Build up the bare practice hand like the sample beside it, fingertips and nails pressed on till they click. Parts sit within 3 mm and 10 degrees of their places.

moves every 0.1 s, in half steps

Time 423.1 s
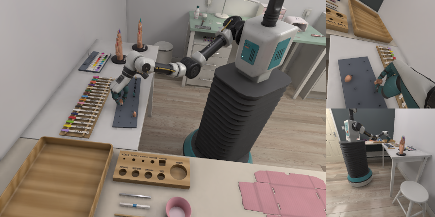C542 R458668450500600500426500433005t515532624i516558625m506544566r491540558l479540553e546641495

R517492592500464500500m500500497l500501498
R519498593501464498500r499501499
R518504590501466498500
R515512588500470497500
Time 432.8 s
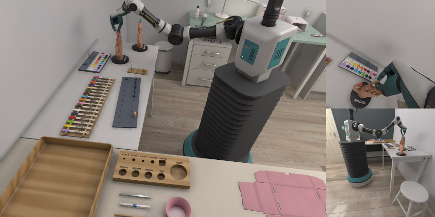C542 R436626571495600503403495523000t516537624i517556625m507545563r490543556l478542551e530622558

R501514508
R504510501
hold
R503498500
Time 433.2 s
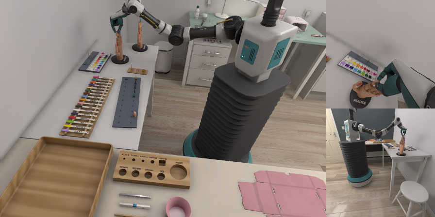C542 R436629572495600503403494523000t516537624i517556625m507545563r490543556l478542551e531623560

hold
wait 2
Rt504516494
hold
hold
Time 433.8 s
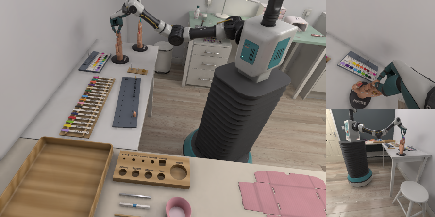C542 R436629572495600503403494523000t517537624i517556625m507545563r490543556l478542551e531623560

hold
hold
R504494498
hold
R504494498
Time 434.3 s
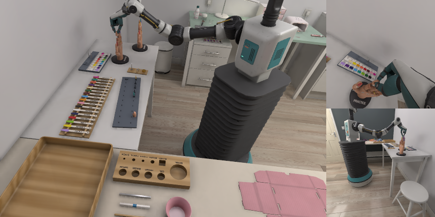C542 R436628572495600503403494523000t517537624i517556625m507545563r490543556l478542551e531623559

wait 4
Rt502516494
hold
hold
R506498499500494497500t502520492i503480491
R506500499501490493500t502521492i503479490
R506502499
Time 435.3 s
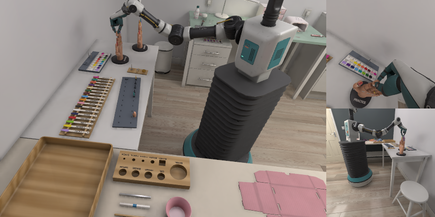C542 R436629572497600503402496520000t517538624i516556625m507545563r490543556l478542551e530622559

R504508498
R503518500
R503528500
R504532498
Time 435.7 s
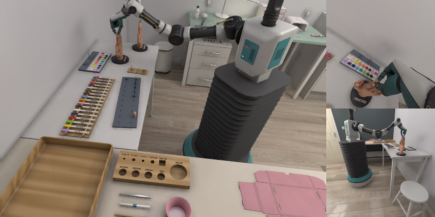C542 R436631572497600504402496519000t517538624i516556625m507545563r490543556l478542551e531623560

R503536500
Rt500521491i504478490
hold
R500514500
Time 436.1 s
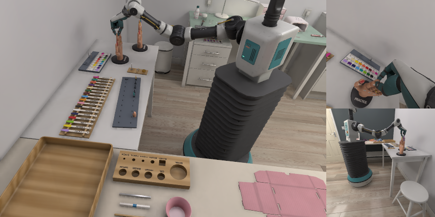C542 R437632572496600504402496519000t517539623i517557625m507545563r490543556l478542551e532624561

R501502498
R501496498
R502492497
R504490498
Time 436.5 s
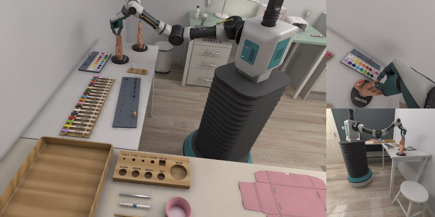C542 R436632572498600503402498519000t517538624i517557625m507545563r490543556l478542551e531623560

hold
hold
R504494498t500511496i501489496
R504496498t501500500i500499500
Rt500498500i500502500
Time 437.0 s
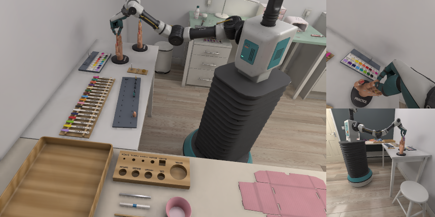C542 R436632572498600504402497519000t517537624i517557626m507545563r490543556l478542551e531623560

Rt500496500i500504500
hold
hold
R504486498t499497500i499502500m500499505r500498504l500498504
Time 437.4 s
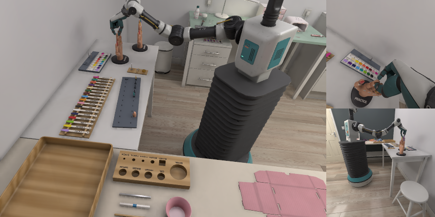C542 R436632571498600504402497519004t517534624i517561626m507545563r490543556l478542551e531623560

R508474493t499499500i499500500m500498507l500499503
R518474476m500498507r500498507l501498506
R532486456i499499500m499500504r500500504l501500503
R544506438498498499500m499501504r500500502l500500503
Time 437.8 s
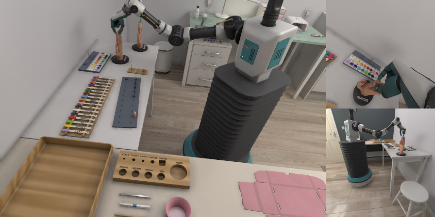C542 R439629567498600504402497519005t516533624i516561626m507543570r490541562l479540556e531624559

R552518427m500500502r500500502l500500502
R555530419m500500502
R557536417498500499500t499500501m500500502r500500502
R555542419497500498500r500500502l500500501
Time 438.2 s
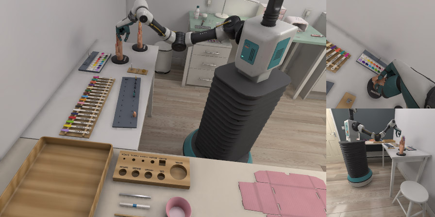C542 R449635551498600503402497518005t516533624i515561626m506543573r490541564l478540558e537635561

R554544421t499500500
R551548421497500498500
R552550424l501499501
R549554427
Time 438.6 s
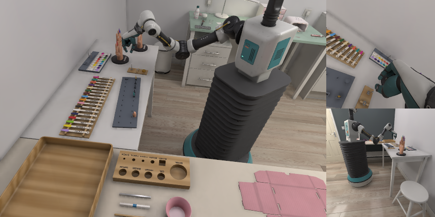C542 R458643537499600501402499519005t515533624i515561626m506544574r490541566l478540559e543646555

R547558430498500499500
R542562436
R539562444
R530560458
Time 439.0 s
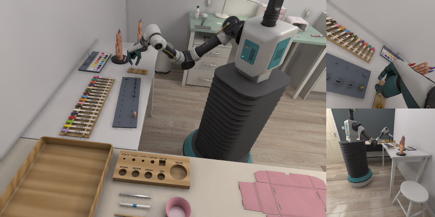C542 R468658522499600501402499519005t515533624i515561626m506544574r490541566l479539560e551658544

R521554470498500499500
R512542484
R508528493
R504516498
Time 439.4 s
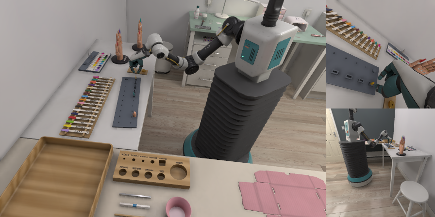C542 R471667518500600500402500519005t515533624i515561626m506544574r490541566l479539560e557663541

R501506498
R501500498
hold
hold
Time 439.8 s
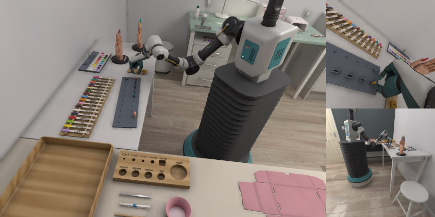C542 R471669518500600500402500519005t515533624i515561626m506544574r490541566l479539560e557663541

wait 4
R501504498500496500500
R501512498
R503516500500496500500
R504514498t500504500i501495500
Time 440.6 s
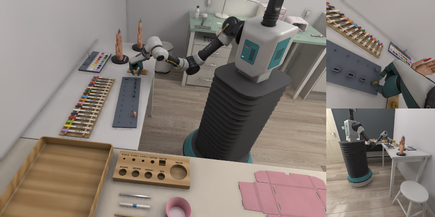C542 R471671518500600500401500517005t515533624i515561626m506544574r490541566l479539560e558664542

R503510500
R501506498t500504500i500494500
Rt500504500i500494500
Rt500504500i501494500
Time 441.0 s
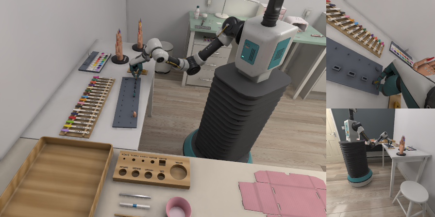C542 R471674518500600500401500516000t515537624i516555626m506544574r490541566l479539560e559665542

Rt500504500
Rt500501500
Rt501505498i501492498m500500499r500500499l500500499
Rt501510496i502488496m500500497r500500497l500500497
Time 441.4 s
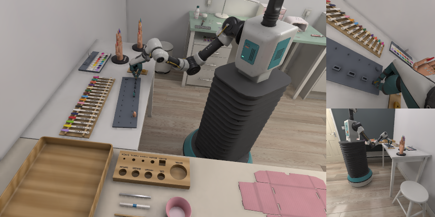C542 R471673518500600500401500516000t515538625i517553626m506544574r490541566l479539560e559665542

R503494500t501512496i502487495l501500497
R503484500i501490496m500500497r500500497
R503472500m500500497r500500497l501501497
R502454504502500501500i501492497m500500497
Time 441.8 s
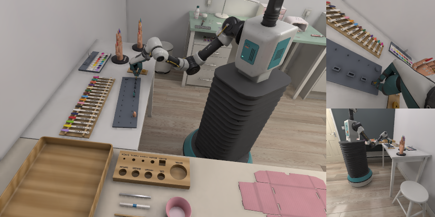C542 R471671518500600500401500516000t515537625i517549625m506544570r490541562l479539556e558664542

R496440512t502513495i501493497m500500497r500500497l500500498
R487424530m500500497r500500497l500500498
R479414547500500503500
R473412560499498504500m500500497r500501498l500501498
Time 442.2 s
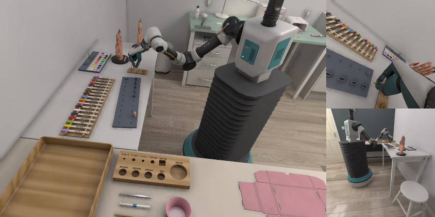C542 R468657524499600500401499516000t515537624i517549625m506544566r490540559l479540553e551657547

R470416568499498504500
R466418573
R465424574499500504500m500501498r499501499l500501499
R462428575
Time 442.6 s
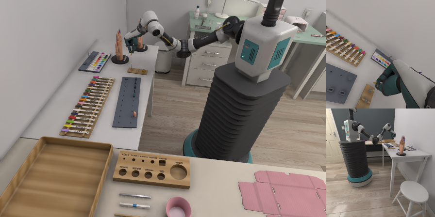C542 R461642538497600500401497515000t515537624i517549625m506544564r490541557l479541552e544644563

R461430579501500506500
R459436579501498506500i501494498r500501499
R457440581499498507500
R455444581
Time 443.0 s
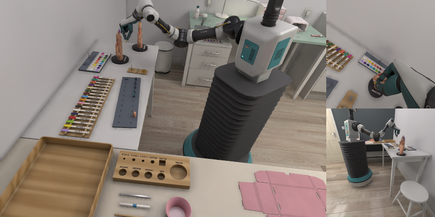C542 R451629555493600500401494514000t515537624i517550625m506545563r490542556l478541551e540631572

R454452576499500504500
R454466566t503513496i501492497
R459484552
R471502531
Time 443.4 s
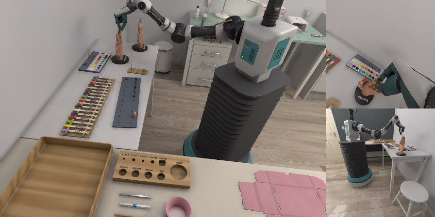C542 R442622569492600499401492514000t515538624i517550625m506545563r490543556l478541551e535623569

R485514513
R496514502
hold
R503498500
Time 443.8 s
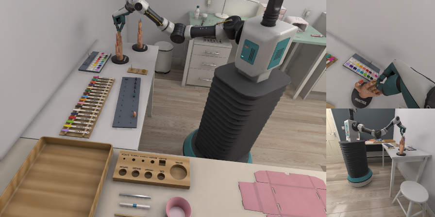C542 R439625571492600499401492514000t515538624i517550625m506545563r490543556l478541551e535623568

hold
hold
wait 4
R500496500500500497500
R494498501500498490500
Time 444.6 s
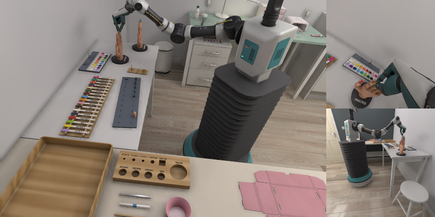C542 R439625571492600499401493514000t515538624i517550625m506545563r490543556l478541551e534623567

R491498498499496484500
R491498495500496487500
R495498496
R500502500i501493497
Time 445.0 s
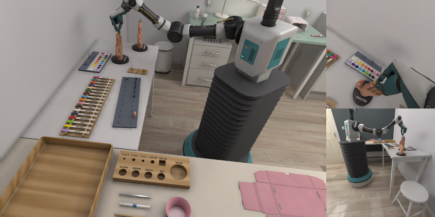C542 R437626571501600499401501512000t515538624i517550625m506545563r490543556l478541551e529618559

R504506501
R504508501
R503508500
R504504498
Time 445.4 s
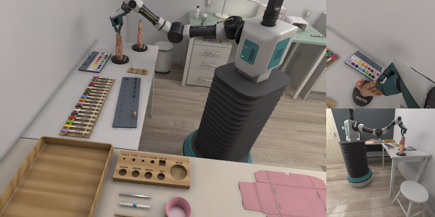C542 R437628571500600499401500512000t515537624i517550625m506545563r490543556l478541551e530619560

R504496498
hold
hold
hold
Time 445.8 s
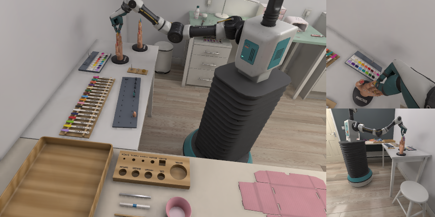C542 R437628571500600499401500512000t515537624i517550625m506545563r490543556l478541551e530619559

hold
hold
R503498500500506500500t503518493i501492497
R503500500500510500500t504525489i503484493m500500501
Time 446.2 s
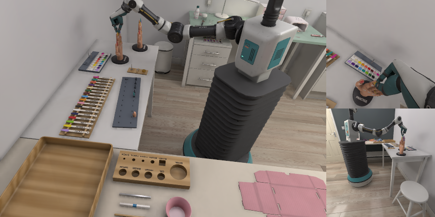C542 R437628571500600499401500514000t515538624i517550625m506545563r490543556l478541551e530619559

R504504498500508500500t504526488i503483492
R504508498t504525489i503482492
R503514500t504523490i503480491m500500499
R503516500
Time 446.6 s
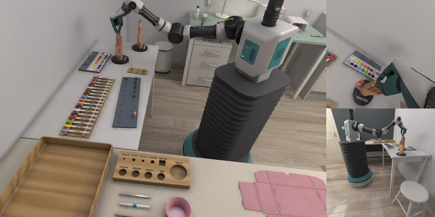C542 R437628571500600499401500517000t515541623i518552626m506545563r490543556l478541551e530620559

R501516498i502479490
hold
R501506498
R501498498
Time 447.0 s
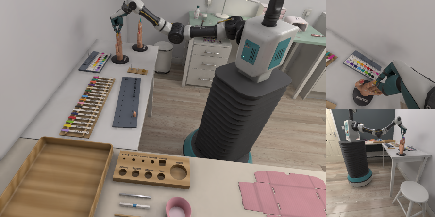C542 R437628571499600499401500517000t515541623i518552626m506545562r490543556l478541551e530620559

R501494498
R502490497
hold
hold
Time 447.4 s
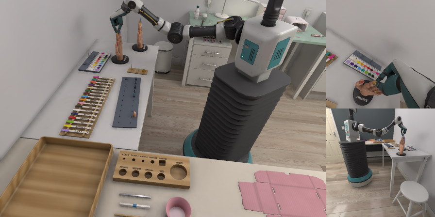C542 R437628571501600499401501517000t515540623i518551626m506545562r490543556l478541551e529619559

hold
R503494500t503512496i501489496
R503496500t500499500i500499500
Rt500498500i500502500
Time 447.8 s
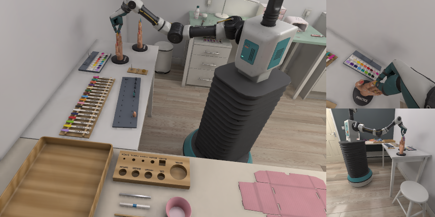C542 R437628571500600499401500517000t516539624i518553626m506545562r490543556l478541551e529619559

R504498498t500496500i500504500
Rt500494500i499510499m500499503r500499502l500499501
Rt500493500i498513499m500499507r500499504l501497503
Rt500495500i498508498m500499509l500498505
